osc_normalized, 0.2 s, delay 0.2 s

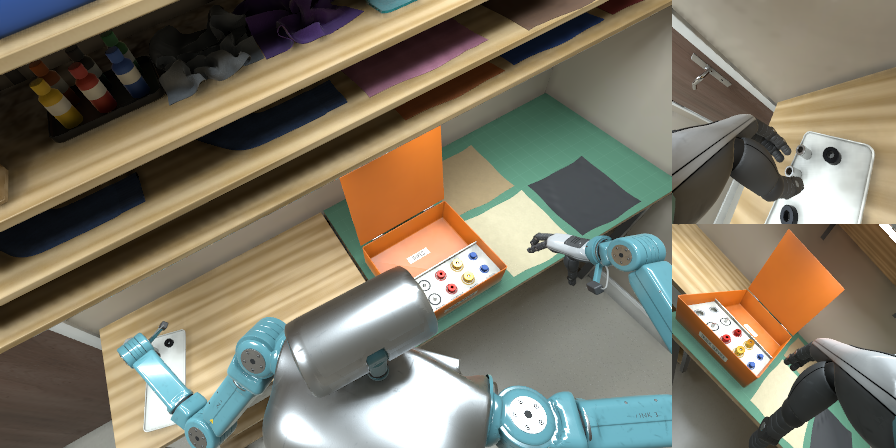R 471 -327 262, 0 0 -100, 63 78 0, 96, tips 15 -12 123, 21 106 124, 4 106 125. L 5 742 80, 0 -1 -100, 1 -100 1, 35, tips 15 -22 125, 21 -72 125, 4 -72 125. Base. Camera -56 -77 1178, 48 29 -83, 29 -94 -16

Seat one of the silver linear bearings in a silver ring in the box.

[0.000, 0.000, 0.000, 0.000, 0.000, 0.000, -1.00, 0.000, 0.000, 0.000, 0.000, 0.000, 0.000, 0.000, 0.000, 0.000, -0.026, 0.026, -0.056, -0.009, -0.008, 0.011, 0.28, 0.000, 0.000, 0.000, 0.000, 0.000, 0.000, 0.000, 0.000, 0.000, 0.000, 0.000, 0.000]
